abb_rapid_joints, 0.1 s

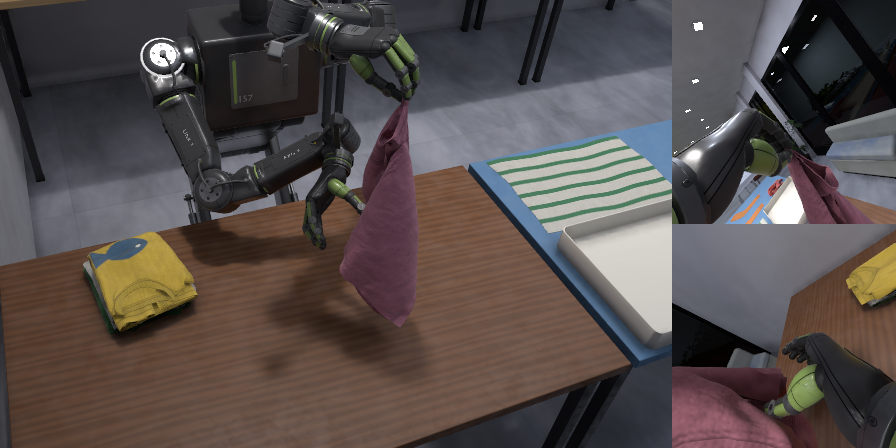R joints 56 -7 -59 93 -30 -114 159, 573 13 245, 97 16 -21, 10 -96 -26, 82, tips 15 -1 125, 21 95 126, 4 95 125, -13 96 122, -27 94 107. L joints 124 -6 -86 47 29 -103 69, 623 71 560, 53 47 -71, -53 -47 -71, 0, tips 15 -43 122, 21 -56 125, 4 -55 124, -12 -52 121, -28 -54 110. Torso joints 334. Base. Camera 1448 -394 1138, -67 30 -68, 36 93 6
T_ROB_R: MoveAbsJ [55.6,-6.5,-59.5,93.1,-30.1,-114.1,159.4], vmax, fine, tool0;
T_ROB_R: g_MoveTo 81.6;
T_ROB_R: Set_thumb [14.7,-1.3,124.7];
T_ROB_R: Set_index [21.3,95.3,125.7];
T_ROB_R: Set_middle [3.7,95.3,125.4];
T_ROB_R: Set_ring [-12.8,95.8,121.5];
T_ROB_R: Set_little [-27.1,94.2,107.3];
T_ROB_L: MoveAbsJ [123.6,-6.5,-85.8,46.7,28.7,-103.2,68.9], vmax, fine, tool0;
T_ROB_L: g_MoveTo 0.0;
T_ROB_L: Set_thumb [15.2,-42.7,122.2];
T_ROB_L: Set_index [21.0,-56.5,124.7];
T_ROB_L: Set_middle [4.1,-55.4,124.1];
T_ROB_L: Set_ring [-12.2,-52.2,121.2];
T_ROB_L: Set_little [-27.8,-54.3,109.6];
Set_torso [334.2];
Set_base [0.0,0.0,0.0];

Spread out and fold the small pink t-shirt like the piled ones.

T_ROB_R: MoveAbsJ [56.2,-6.5,-59.9,92.1,-29.2,-113.8,160.2], vmax, fine, tool0;
T_ROB_R: Set_thumb [14.7,-1.8,124.7];
T_ROB_R: Set_index [21.3,95.4,125.7];
T_ROB_R: Set_middle [4.5,94.8,125.4];
T_ROB_R: Set_ring [-12.8,94.4,121.5];
T_ROB_R: Set_little [-27.8,95.3,106.8];
T_ROB_L: Set_thumb [16.2,-47.0,120.1];
T_ROB_L: Set_index [20.7,-52.0,123.0];
T_ROB_L: Set_middle [4.2,-54.3,123.6];
T_ROB_L: Set_ring [-12.2,-53.0,121.3];
T_ROB_L: Set_little [-27.7,-54.2,109.6];
Set_base [0.0,0.1,0.0];
